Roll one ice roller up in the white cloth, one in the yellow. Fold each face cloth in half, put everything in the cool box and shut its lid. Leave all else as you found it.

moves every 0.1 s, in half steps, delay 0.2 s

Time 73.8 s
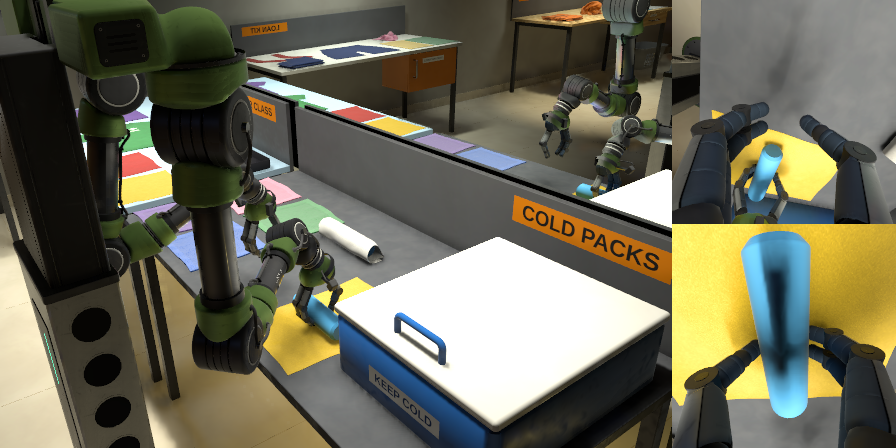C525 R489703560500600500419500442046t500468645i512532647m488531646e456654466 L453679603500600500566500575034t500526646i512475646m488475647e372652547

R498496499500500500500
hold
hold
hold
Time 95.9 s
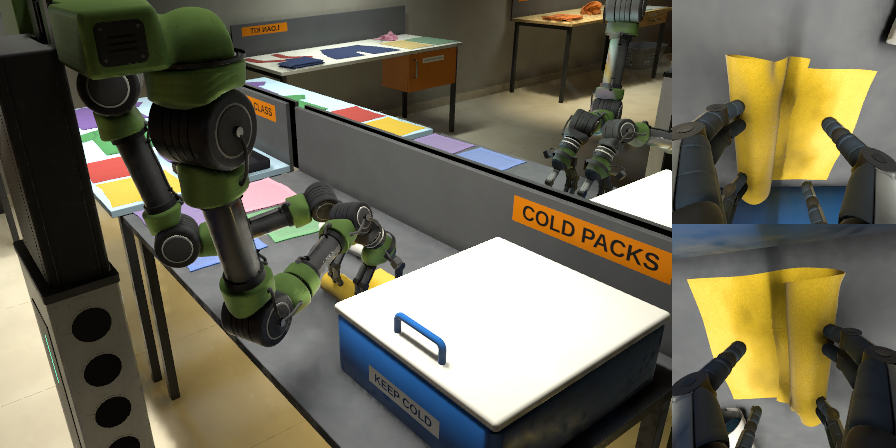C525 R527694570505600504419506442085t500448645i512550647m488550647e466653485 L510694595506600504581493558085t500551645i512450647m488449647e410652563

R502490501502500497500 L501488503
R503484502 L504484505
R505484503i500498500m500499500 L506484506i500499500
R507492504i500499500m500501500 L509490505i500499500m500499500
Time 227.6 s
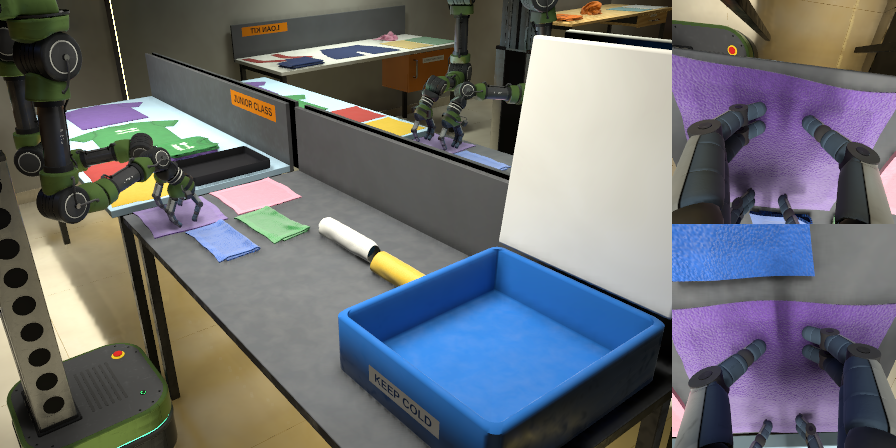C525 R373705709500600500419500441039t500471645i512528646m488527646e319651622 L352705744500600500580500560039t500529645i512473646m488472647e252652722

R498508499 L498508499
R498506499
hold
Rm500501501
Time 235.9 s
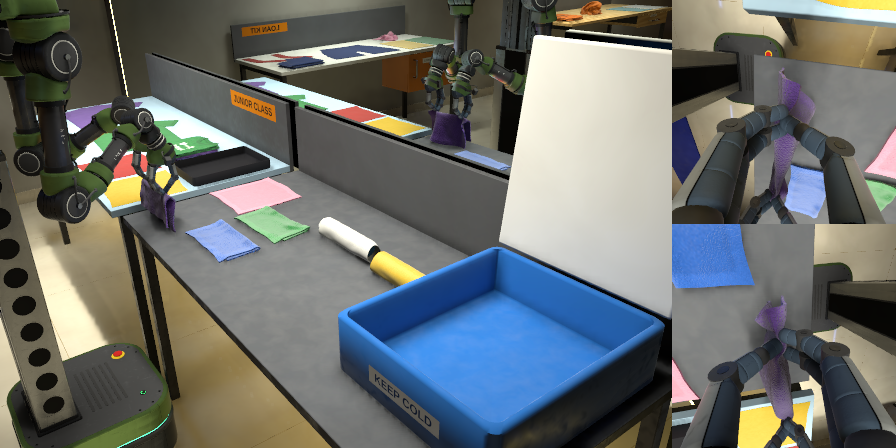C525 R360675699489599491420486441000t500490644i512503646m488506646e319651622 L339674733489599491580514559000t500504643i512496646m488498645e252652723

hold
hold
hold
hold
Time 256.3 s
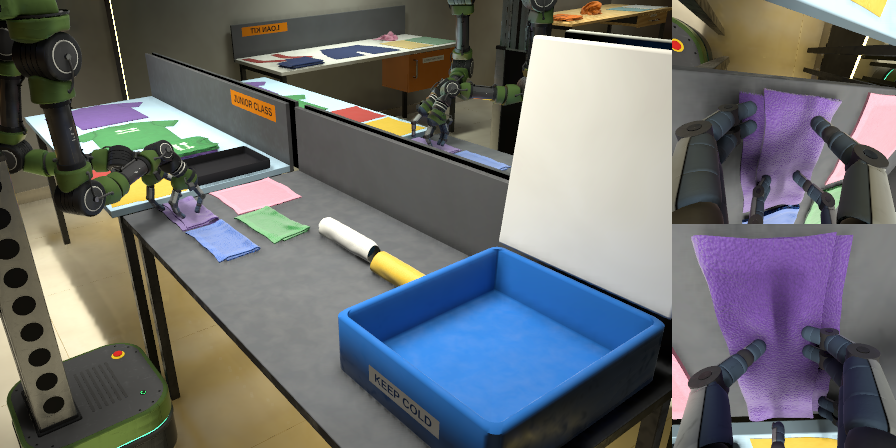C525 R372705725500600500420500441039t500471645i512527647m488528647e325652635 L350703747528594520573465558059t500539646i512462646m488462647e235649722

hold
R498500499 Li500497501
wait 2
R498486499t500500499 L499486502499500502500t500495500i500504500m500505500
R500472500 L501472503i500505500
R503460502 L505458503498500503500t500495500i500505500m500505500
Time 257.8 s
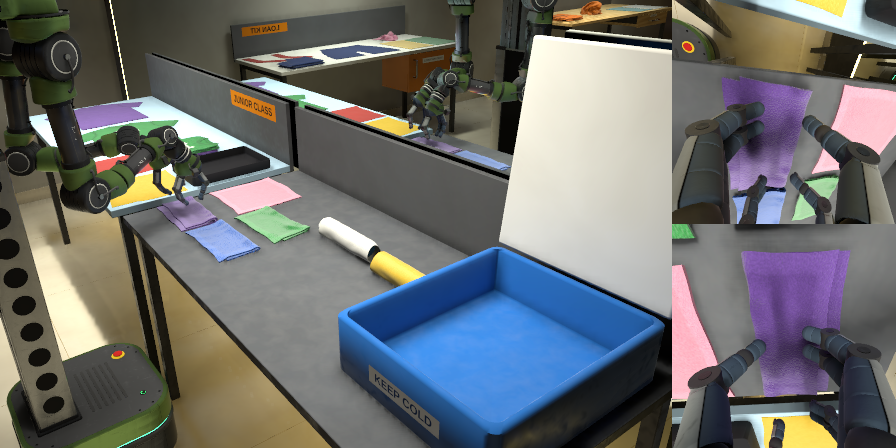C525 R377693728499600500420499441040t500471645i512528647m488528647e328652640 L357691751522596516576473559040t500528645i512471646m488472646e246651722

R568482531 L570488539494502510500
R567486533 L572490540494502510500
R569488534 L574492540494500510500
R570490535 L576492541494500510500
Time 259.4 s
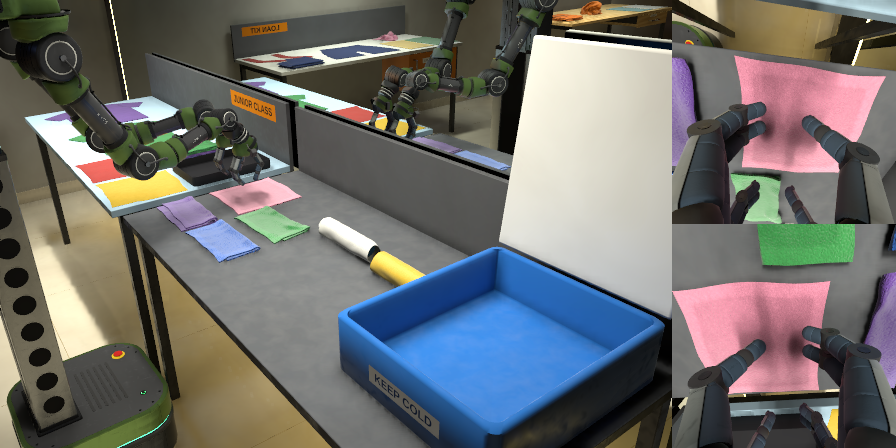C525 R422686750499600500420499440040t500471645i512528647m488528647e355639672 L404686778502600502580497559039t500529645i512472646m488473646e306638739

R541498521 L545496526497500501500
R528498515 L530496516
L514498509
hold
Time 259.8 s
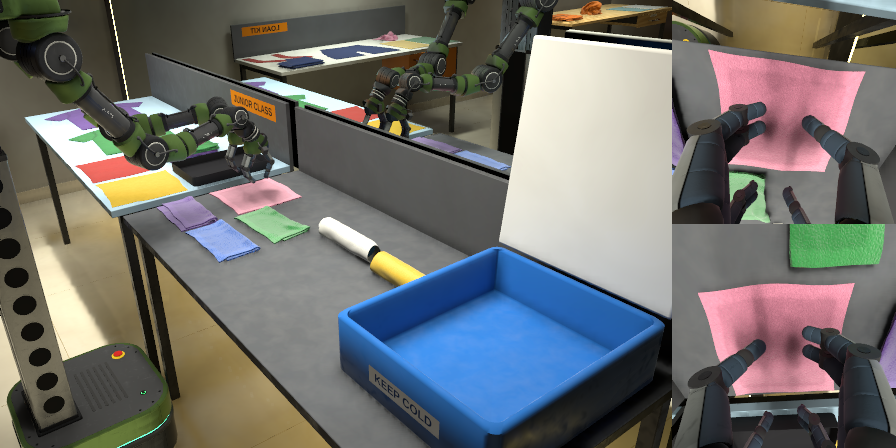C525 R431686754499600500420499440040t500471645i512528647m488528647e361634677 L413686783500600501580500559039t500529645i512472646m488473646e316630743

hold
hold
L498498499
R498504499 L498502499
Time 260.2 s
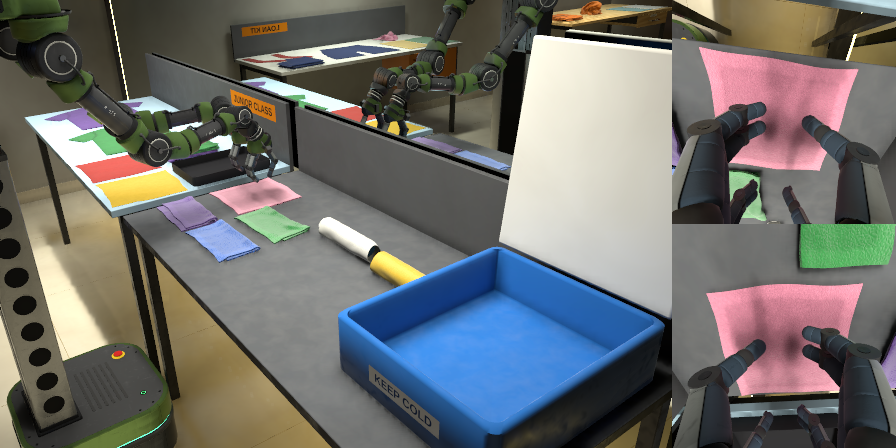C525 R433686755500600500420500440040t500471645i512528647m488528647e362633679 L415686784500600500580500559039t500529645i512472646m488473646e318628744

R498512499 L498512499
R498522499 L497522498
R497532498 L497532498
R497538498 L497540498
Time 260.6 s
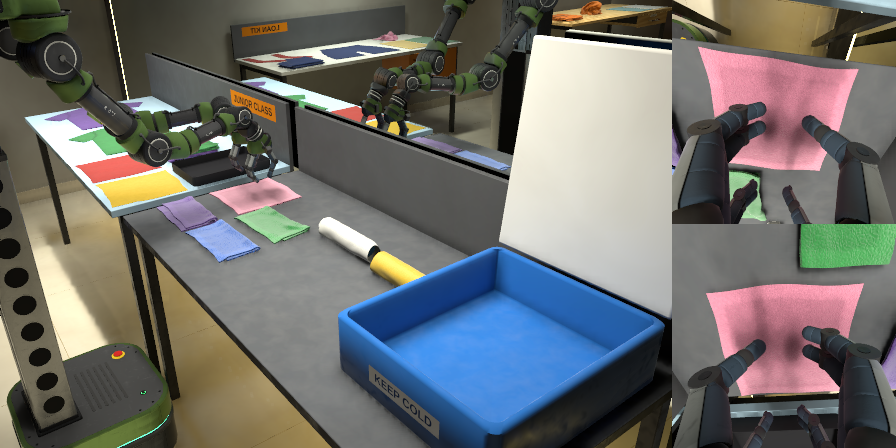C525 R433686755500600500420500440040t500471645i512528647m488528647e362633679 L415686784500600500580500559039t500529645i512472646m488473646e318628744

R498544499 L497544498
R498546499 L497546498
R498548499 L497548498
R497546498501500498500 L497546498
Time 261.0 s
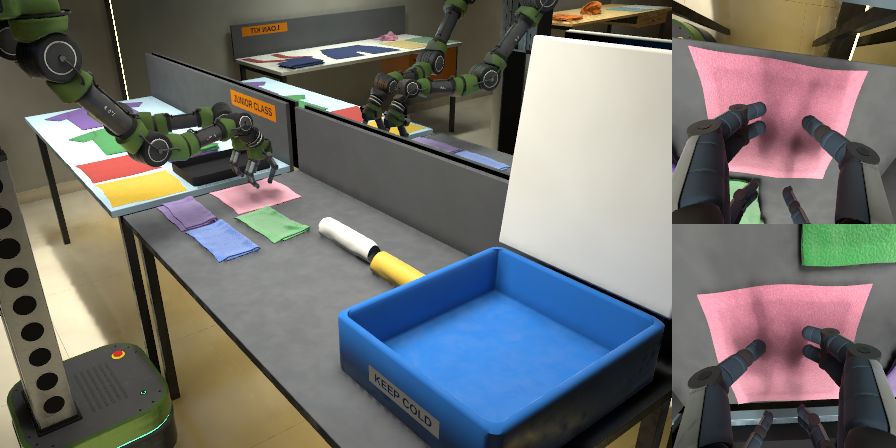C525 R433692755500600500420499440040t500471645i512528647m488528647e362633679 L415692784500600500581500559039t500529645i512472646m488473646e319628744

R497546498 L497544498
R497540498 L497540498
R497536498 L497536498
R498526499 L497526498
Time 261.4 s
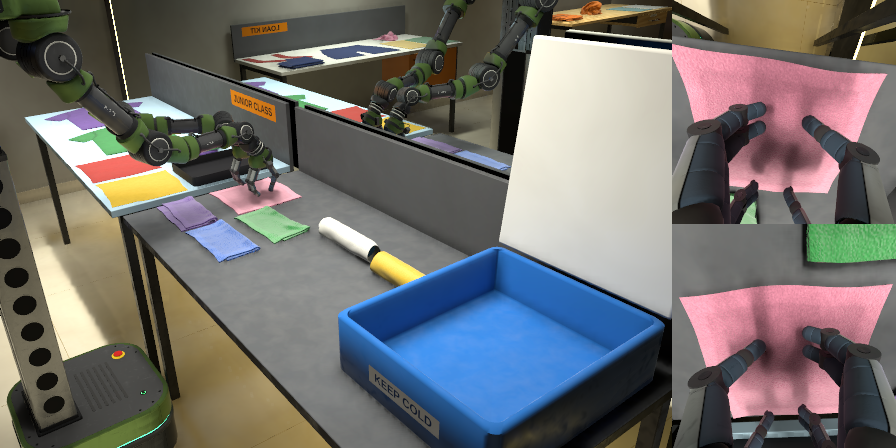C525 R433700755500600500420500440040t500471645i512528647m488528647e363632679 L414700784500600500580500559039t500529645i512472646m488473646e320627745

hold
L497504498
L497500498
hold
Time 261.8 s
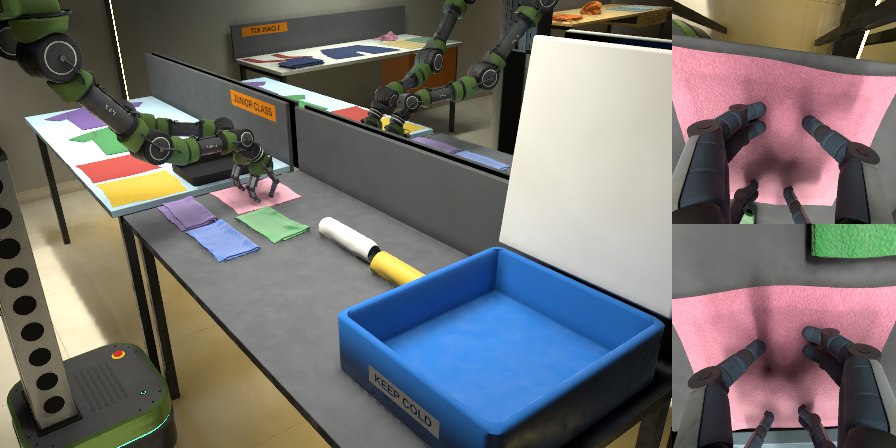C525 R433705755500600500420500440040t500471645i512528647m488528647e363632680 L414705784500600500580500559039t500529645i512472646m488473646e321626745

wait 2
R498500499 L497500498
R498504499 L497502498
R498506499 L497506498
R497506498 L498506499
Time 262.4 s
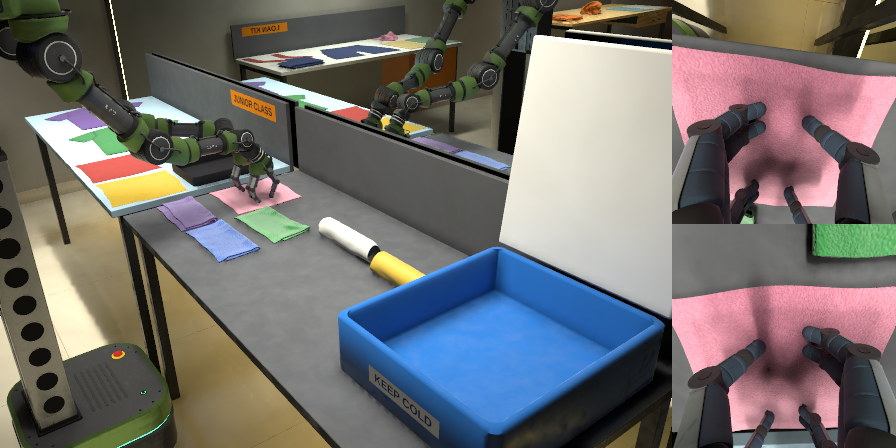C525 R433705755500600500420500440040t500471645i512528647m488528647e363632680 L414705784500600500580500559039t500529645i512472646m488473646e321626745

R497506498 L498506499
hold
R498504499i500499500 Lm500499501
Li500499501
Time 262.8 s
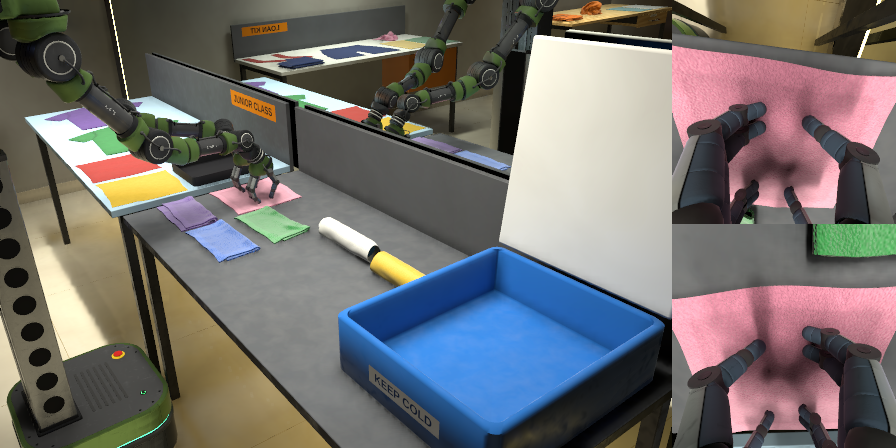C525 R433706755500600500420500440040t500471645i512528646m488528646e363631680 L414706783500600500580500559039t500529645i512473646m488473646e322625745

hold
Rt500500501i500500501
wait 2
Rt500505500i500495500m500495500 Lt500496500i500505500m500505500
Rt500506500i500494500
Lt500496500
Rt500506500i500494500m500495500 Lt500496500i500505500m500505500
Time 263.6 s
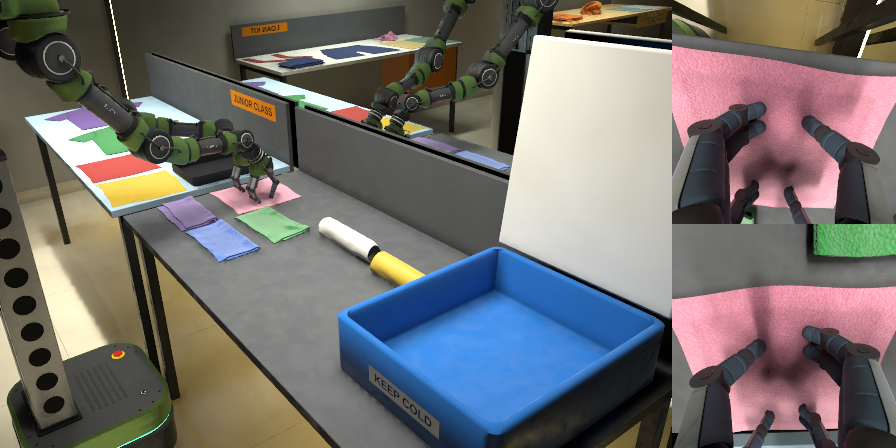C525 R433706755500600500420500440039t500472646i512528647m488528646e364631680 L414706783500600500581500559038t500528645i512473647m488473647e322625745

Rt500506500i500495500m500496500 Lt500496500i500505500m500505500
R498506496t500506500i500495500m500496500 Lt500496500
Rt500506500i500495500m500496500 Lt500496500i500504500m500504500
Rt500506500i500495500m500496500 Lt500496500i500504500m500504500
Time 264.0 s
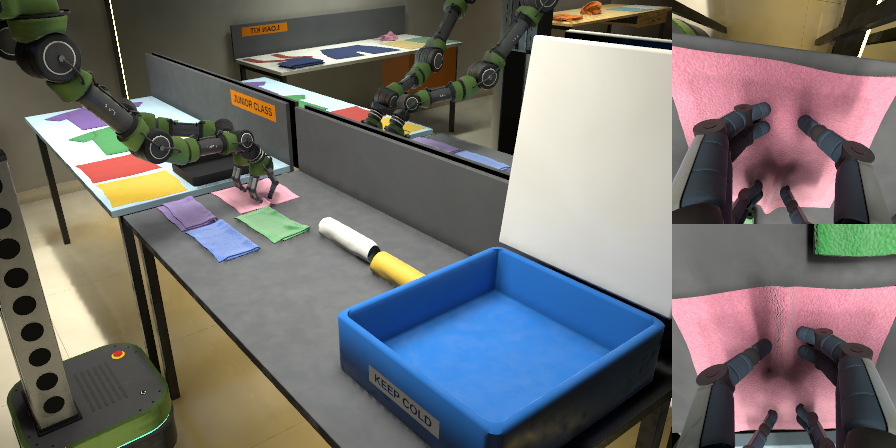C525 R433706755500600500420500440026t500479646i512521647m488522646e364631680 L414706783500600500580500559028t500523645i512478646m488478646e322625745

Rt500505500i500495500m500496500 Lt500496500i500504500m500504500
Rt500505500i500495500m500496501 Lt500496500i500504500m500504500
Rt500505500i500495500m500496501 Lt500495500i500504500m500504500
Rt500505500i500495500m500496500 Li500505500m500504500
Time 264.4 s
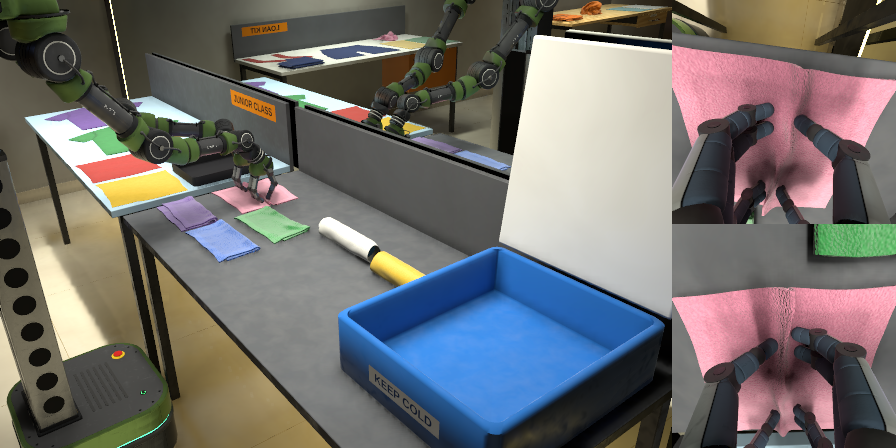C525 R433706755500600500420501440014t500486646i512516647m488517646e364631680 L414706783500600500580500559021t500520645i512481646m488482646e322625745

Rt500505500i500495500m500495500 Lt500495500m500505500
Rt500505500i500495500m500495500 Lt500495500i500505500
Rt500506500i500494500m500495500 Lt500495500i500504500m500504500
R497506498t500501499m500494499 Lt500495500i500504500m500504500
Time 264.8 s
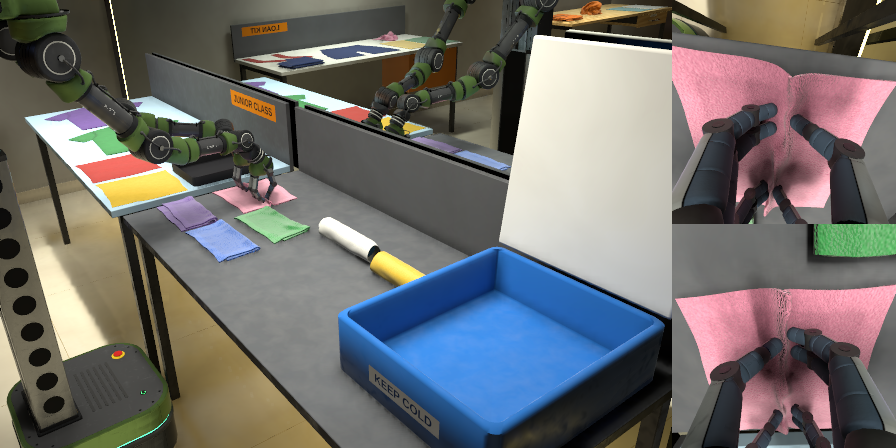C525 R433706755500600500420501440006t500490646i512511647m488514647e364631680 L414706783500600500580500559012t500515645i512485646m488486646e322625745

Ri500498499m500493499 Lt500495500i500504500m500504500
R497506498 Lt500495500i500504500m500505500
Rm500494499 Lt500494500i500505500m500505500
Rm500496499 Lt500499500i500505500m500506500
Rt500511495i500492497m500492496 Lt500499499i500506500m500506500
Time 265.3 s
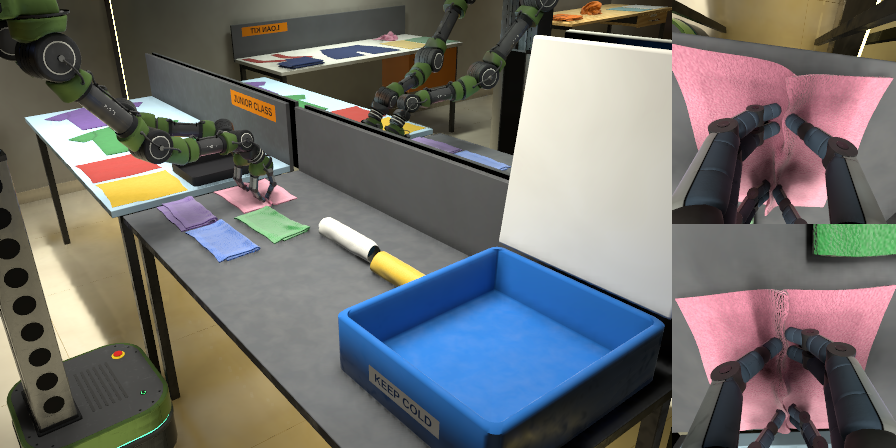C525 R433706755500600500420501440003t500489646i512510647m488509647e364631680 L414706783500600500580500559004t500510646i512489647m488489647e322625745

Rt500519490i500485493m500485493 L496506500t500496498i500503499m500503499
Rt500526485i500480490m500480490 Lt500486494i500509496m500509496
L496504500t500477488i500515492m500515492
R498504496 L496504500t500471483i500520489m500520489
R498506496 Lt500472484
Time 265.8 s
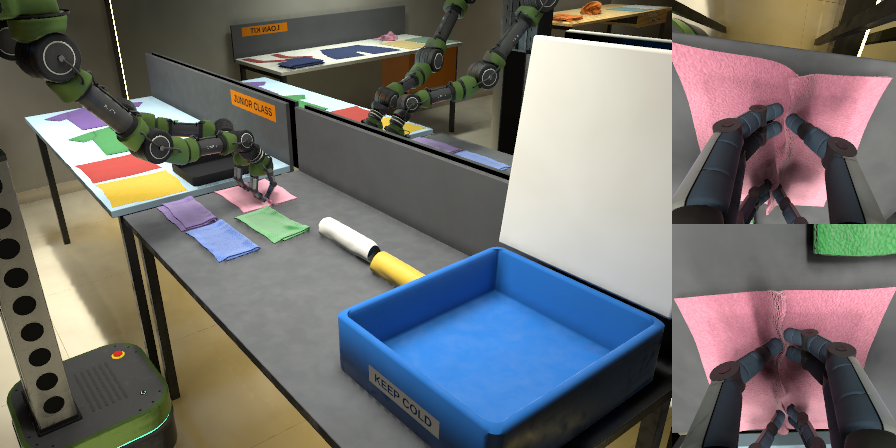C525 R433706755500600500420501440000t500490645i512508646m488508646e364631680 L414706783500600500580500559002t500510646i512491647m488492647e322625745

Lt500473484
R498504496
L496506500
hold
R498506496
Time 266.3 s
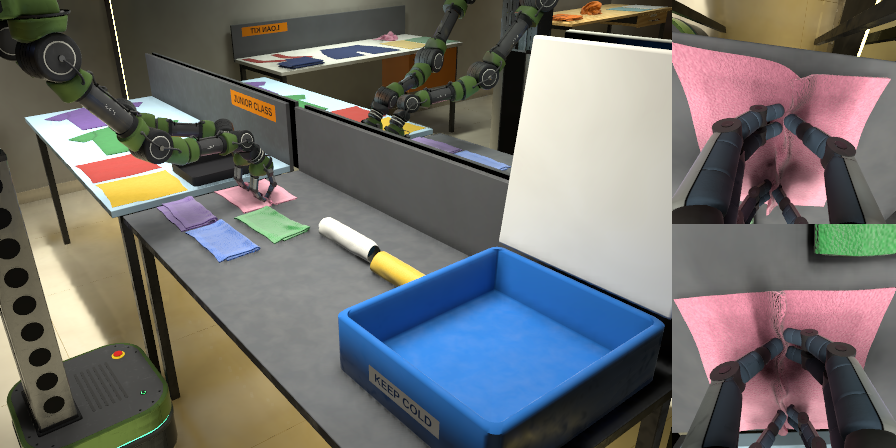C525 R433706755500600501420501440000t500491645i512508646m488508646e364631680 L415706783501600500580499559000t500508646i512492646m488492647e322625745

hold
hold
hold
hold
hold
hold
L496504500
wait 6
R496492495 L494492499501500503500
R496480495497502501500 L492480497
R493466493 L490466496
R492454495497500501500 L490454494499500502500i500519491
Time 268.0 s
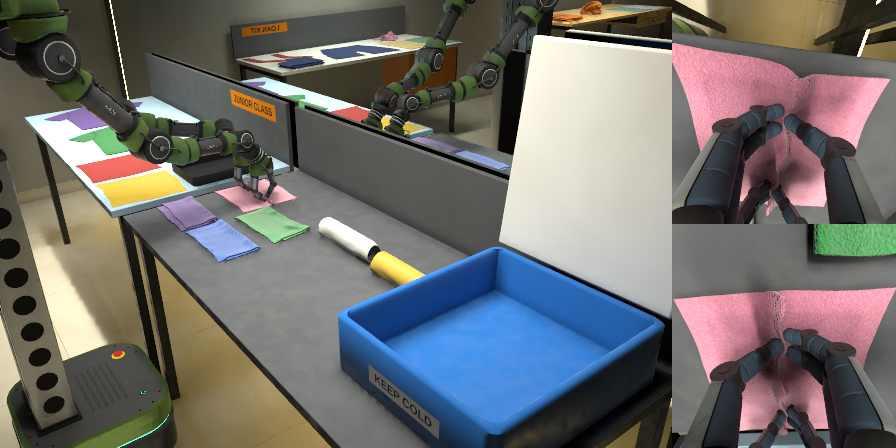C525 R432706755500600500420500441000t500491645i512507646m488508646e363631680 L414706783500600500580500559000t500508646i512492646m488491647e322625745

R486446491498500503500 L486446491498500503500
R485444490 L483442489
R482440487498500503500 L481440486498500503500
R479438484498500503500 L477438483498500503500
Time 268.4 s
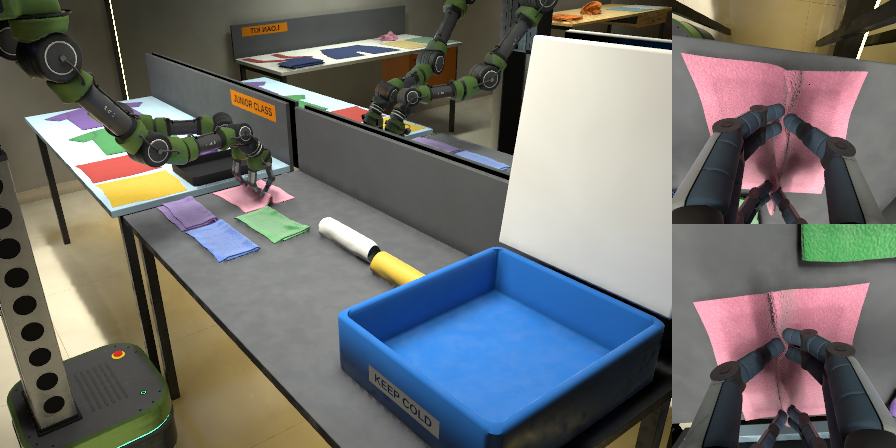C525 R431699754499600499419499441000t500491645i512507645m488507646e362633679 L413699783499600500580501559000t500508646i512492646m488491647e319628744

R471436479496500502500 L472436480498500503500
R465436473496500502500 L464436475498500503500
R460438470496500502500 L459438472498500503500
R456444468497500505500 L455444467497500505500
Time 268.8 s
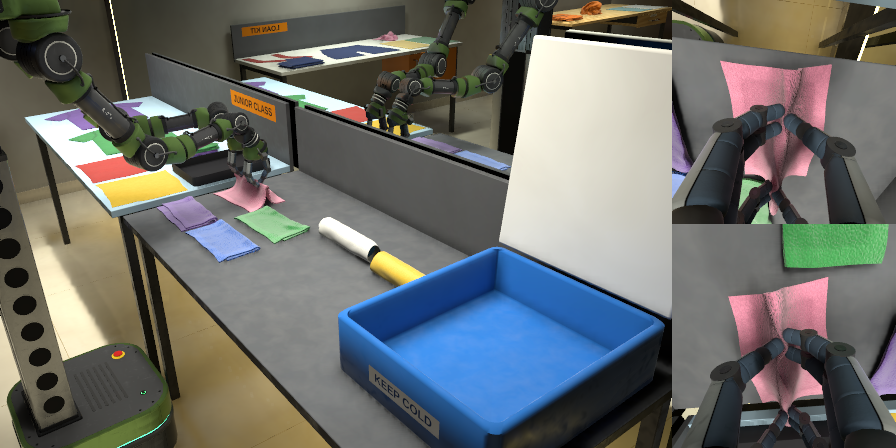C525 R428689752498600498419497441000t500491645i512507645m488507646e360635676 L410689780497600499580503559000t500508646i512492646m488491647e315631742

R455454467497500505500 L453454466497500505500
R453464466497500505500 L451464465497500505500
R450470464497500505500 L450472464497500505500
R448474463496500507500 L448474463497500505500
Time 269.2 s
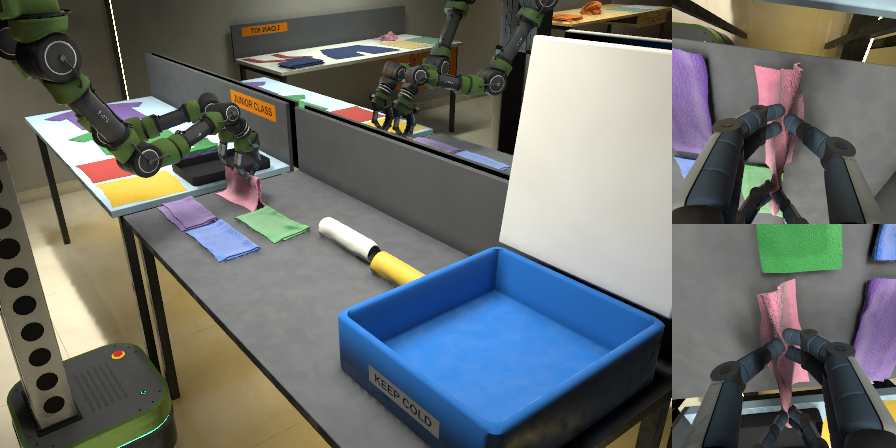C525 R421681747496600497419495441000t500492645i512507645m488507646e356639673 L403681775495600497580505559000t500508646i512492646m488491647e310636740

R446476462 L446478462496500507500
R446480462494500506500 L445480460
R445484460 L446484462497500505500
R446486462495500504500 L446486462497500505500
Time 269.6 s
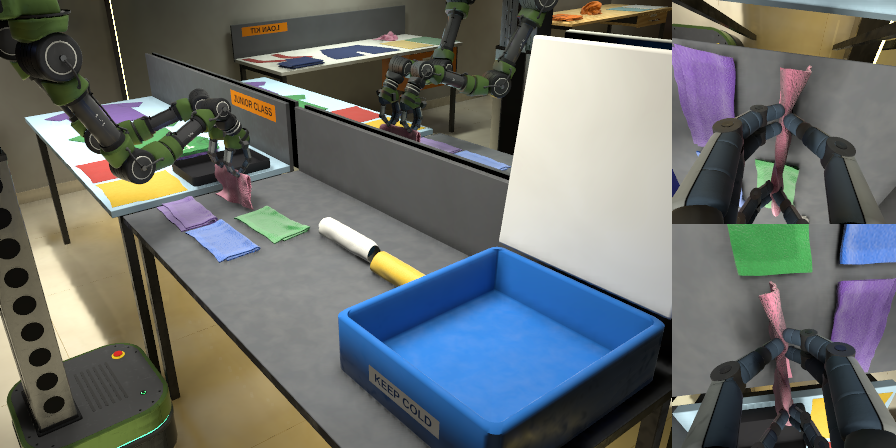C525 R413677741493600495420492441000t500492645i512507645m488507646e352642668 L395677769493600496580509559000t500508646i512492646m488491647e304640737

R448490463497500505500 L450490464497500505500
R453492466497500505500 L451492465496500507500
R456494468497500505500 L454494469
R461496471497500505500 L460496473495500504500
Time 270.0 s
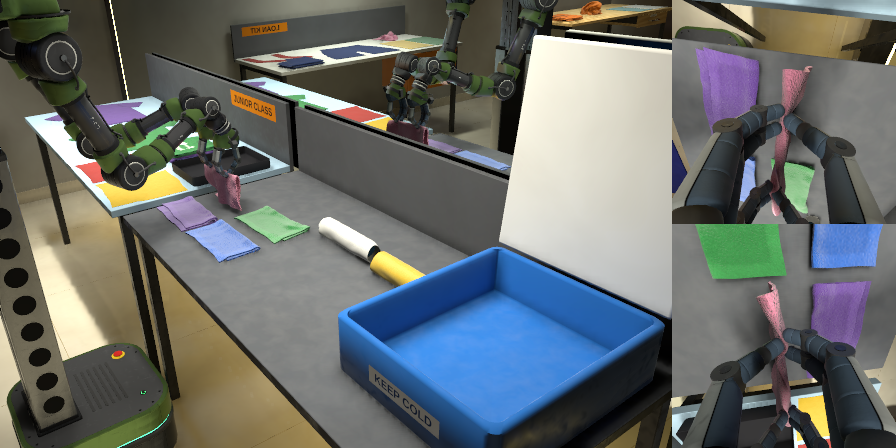C525 R405675735491599493420489441000t500492645i512507645m488507646e347645664 L386675763490599494580511559000t500508646i512492646m488491647e299643734

R473498479 L472498480
hold
hold
R498498499
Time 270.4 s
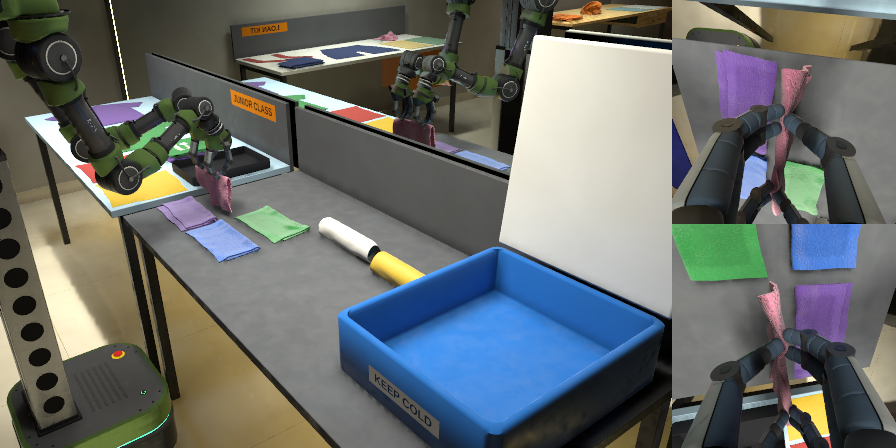C525 R399674731489599492420486442000t500492645i512507645m488507646e344647660 L381674759488599492580514559000t500508646i512492646m488491647e294645732

hold
hold
hold
hold
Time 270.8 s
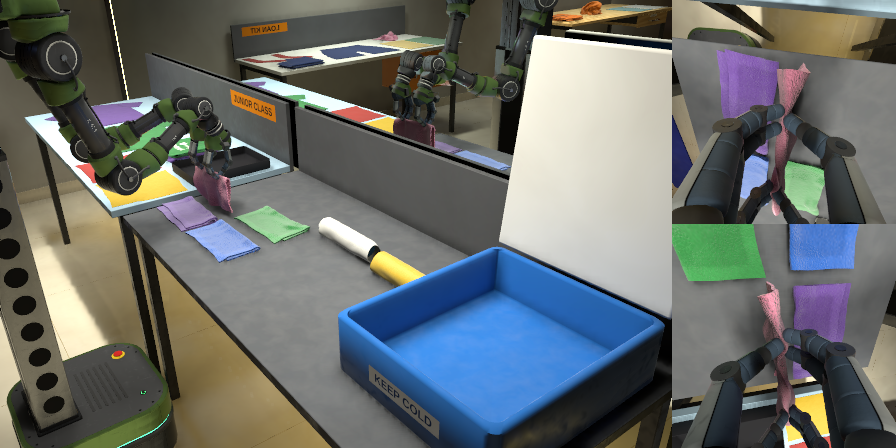C525 R399674731488599491420486442000t500492645i512507645m488507646e343647660 L381674759488599492580515559000t500508646i512492646m488491647e294645732

hold
hold
hold
hold
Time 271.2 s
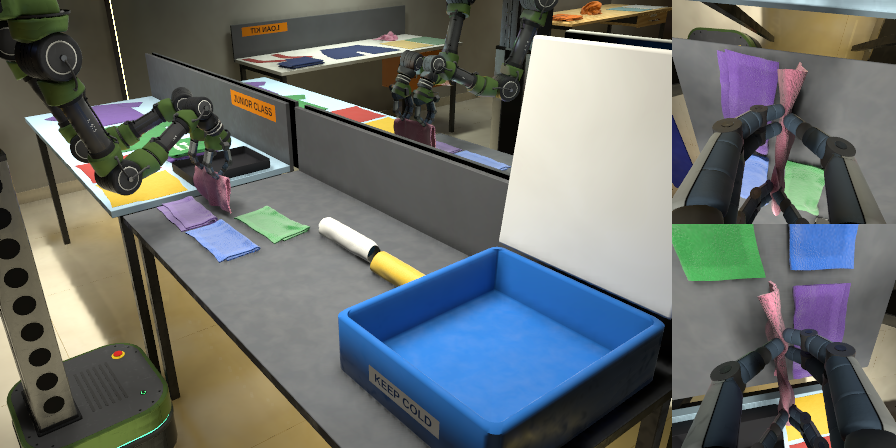C525 R399674731488599491420486442000t500492645i512507645m488507646e343647660 L380674759488599492580515559000t500508646i512492646m488491647e294645732

hold
hold
hold
hold
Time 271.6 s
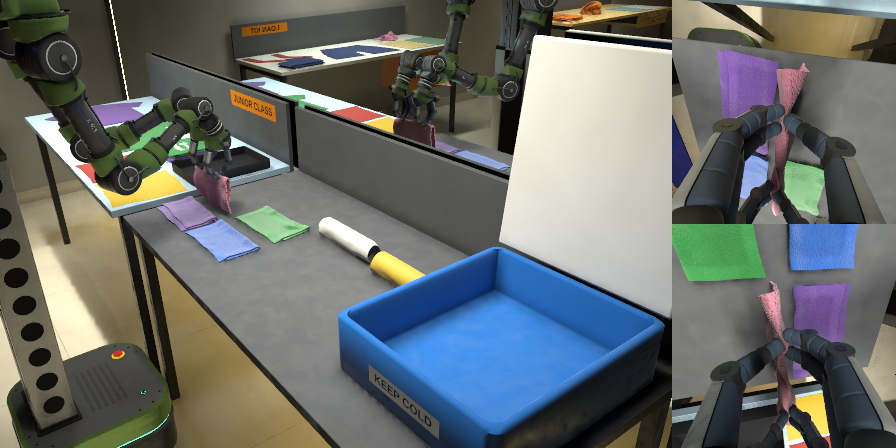C525 R399674731488599491420486442000t500492645i512507645m488507646e343647660 L380674759488599492580515559000t500508646i512492646m488491647e294645732

hold
hold
hold
R502490501 L499490502
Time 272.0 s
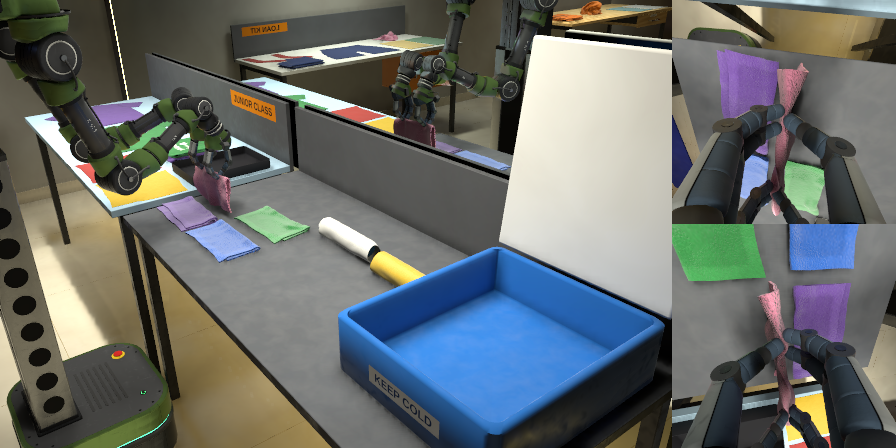C525 R399674731488599491420486442000t500492645i512507645m488507646e343647660 L380674759488599492580515559000t500508646i512492646m488491647e294645732

R507484504499500502500 L502482504499500502500
R512478507498500503500 L507476507498500503500
R515482510497498505500 L511480509497500505500
R518490513494498506500 L516490512496500507500
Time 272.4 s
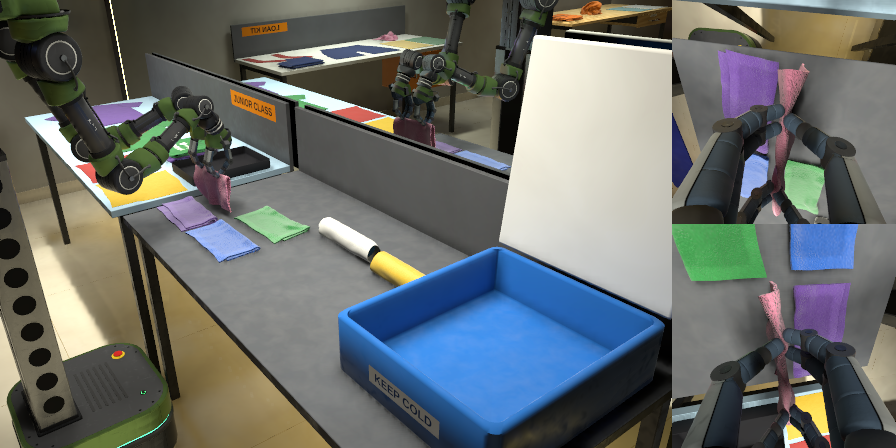C525 R400673731488599491420485442000t500492645i512507645m488507646e344647661 L381673759488599491580515559000t500508646i512492646m488491647e294645732

R523498517493500507500 L521502516495500508500
R524508518492500509500 L526510519492500509500
R528514520493500512500 L528516520491500511500
R528520520494500510500 L527520521491500511500
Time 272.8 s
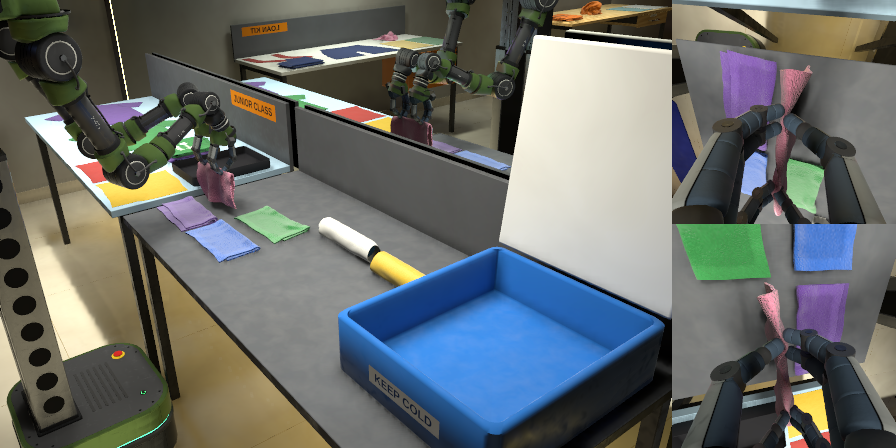C525 R403672734485598488421481442000t500492645i512507645m488507646e348644665 L384672761484598489579520558000t500508646i512492646m488491647e299643734

R528524520494500510500 L525524520494500510500
R526528519493500507500 L523528519495500508500
R526530519493500507500 L524532518496500507500
R524534518493500507500 L524532518494500506500
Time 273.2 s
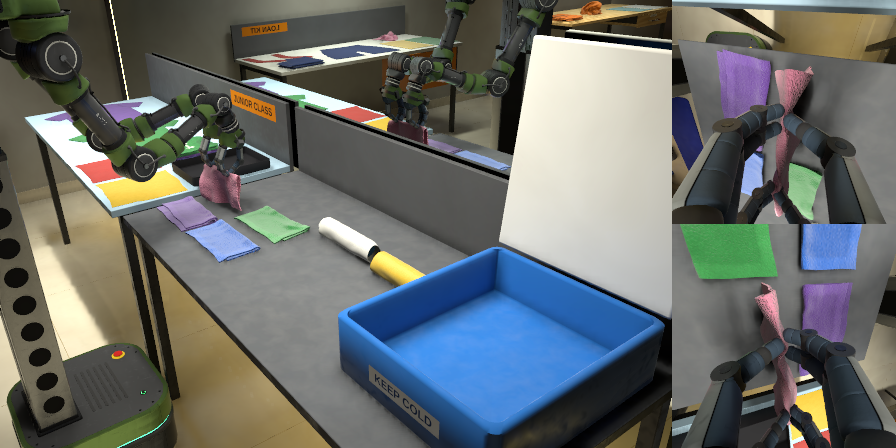C525 R407675737479596484423473443000t500492644i512507645m488507646e353641670 L388675764478596484578527557000t500508646i512492646m488491647e306639738

R526534519496500507500 L523536519494500506500
R524536518497500505500 L525536520495500504500
R524536518498500503500 L523538519497500505500
R523538517 L522536518
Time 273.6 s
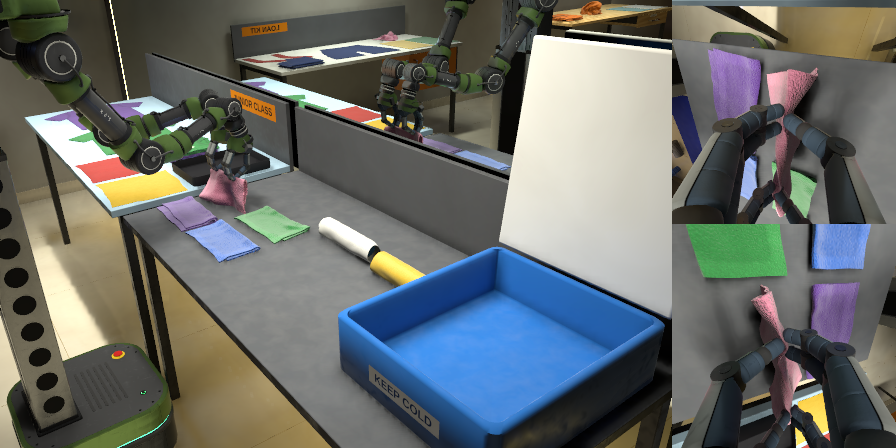C525 R412681740474595480424468444000t500492644i512507645m488507646e358637674 L392681767474595481576532556000t500508645i512492646m488491647e311635740

R521538516499500502500t500523487 L521536516
R521540516 L519538514
R521540516 L519538514
R520540513 L517540515
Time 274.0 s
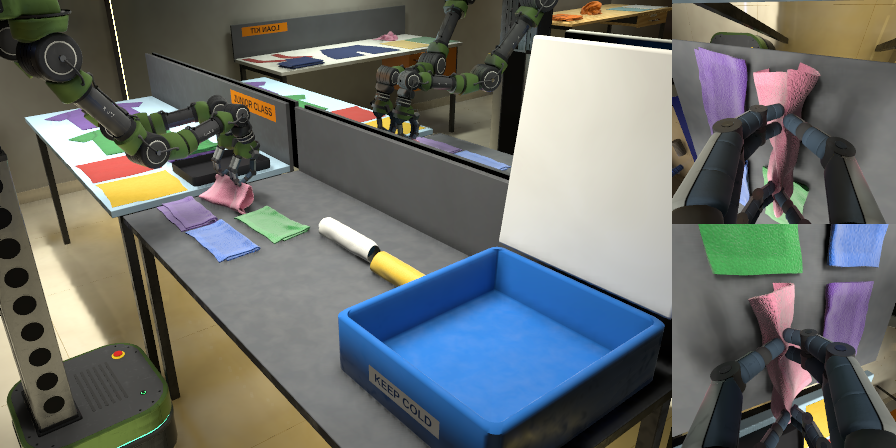C525 R415687743473594479424466444000t500492644i512507645m488507646e361634678 L396687770472594480576535555000t500508645i512492646m488491647e316631743

R519538512 L517538515
R519538512 L518538513
R516538512501500498500 L516536512
R516538512502500497500 L514538511502498497500
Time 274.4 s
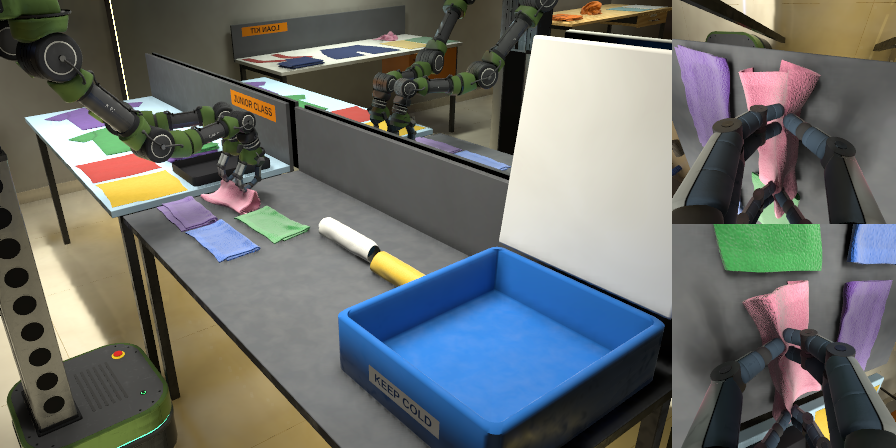C525 R419694745472594479425465444000t500492644i512507645m488507646e364630681 L399694773472594480576535555000t500508645i512492646m488491647e320627745

R514536511503500495500 L514536511503498495500
R514532509503500495500 L512532510504500493500
R514526509504500493500 L514526511504500493500
R515520510 L514520511504500493500
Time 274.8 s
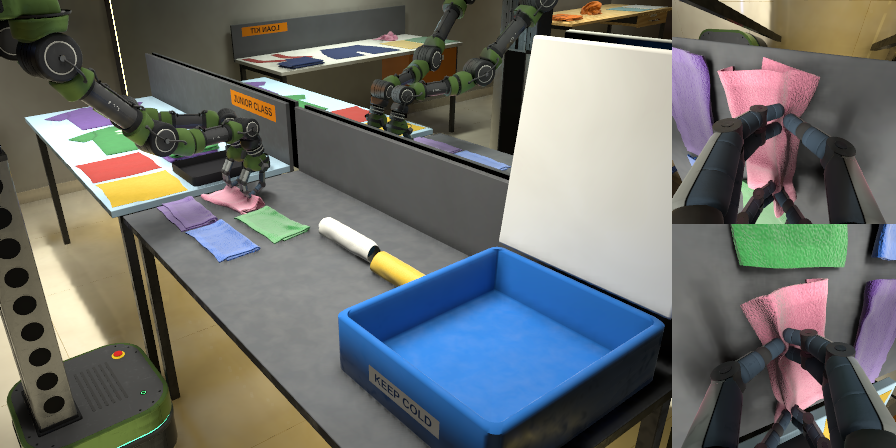C525 R422700748474594480424467444000t500492644i512507645m488507646e367627684 L402700775473594480576533556000t500508645i512492646m488491647e324623746

R518514513506500494500 L515514514
R519508514506500494500 L517506515503500495500
R516506512 L515504514503500495500
R512502507 L511500509
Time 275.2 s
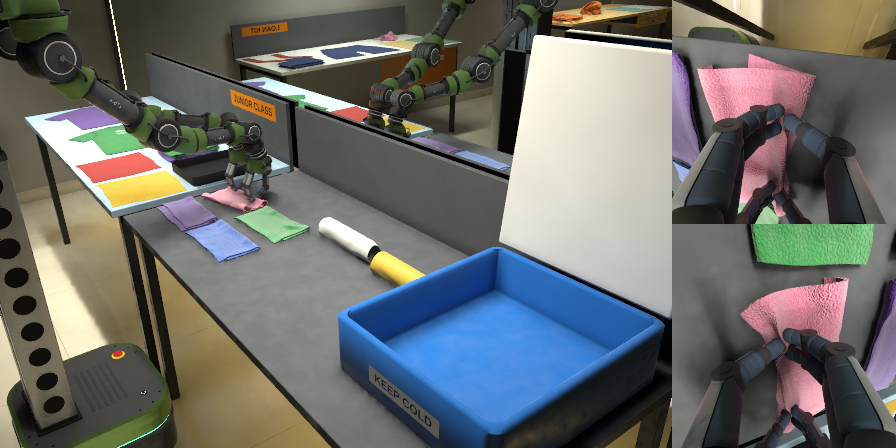C525 R425703750476595482423470443000t500492644i512507645m488507646e369624686 L405704777476595482577530557000t500508645i512492646m488491647e327619748

R505500503
R500498500501500498500
R498498499
hold
